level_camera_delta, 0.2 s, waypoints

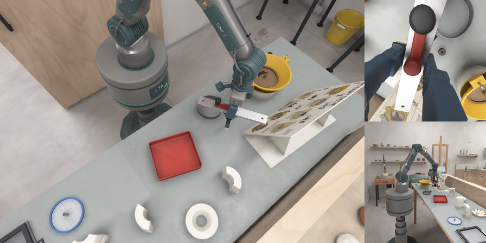R 201 754 442, 1 100 1, 34 -1 94, 35. Base. Camera 928, 0 90 45, 100 0 0

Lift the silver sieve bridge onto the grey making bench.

R476545470499520500465 B500501500
